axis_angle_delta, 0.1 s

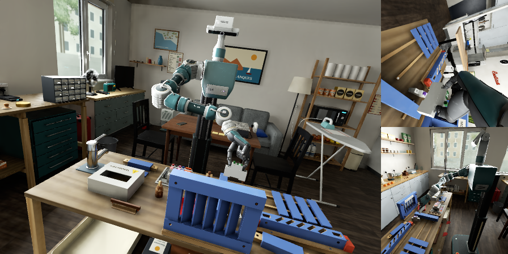R 575 91 198, 55 -16 -82, 28 96 0, 25, tips 15 19 124, 15 74 125, 6 45 63, -10 42 56, -22 42 51. Base. Camera 1271 -149 546, -96 3 -29, -1 99 14

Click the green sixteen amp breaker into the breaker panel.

position: -1.6 -3.4 0.0; rotation: 0.01 0.01 -1.00 10.0; gripper: 1.0; thumb: 0.1 1.7 -0.4; index: 0.2 -1.7 -0.4; middle: 0.0 0.0 0.0; ring: 0.0 0.0 0.0; little: 0.1 -0.1 0.1
base: 0.0 0.0 0.0
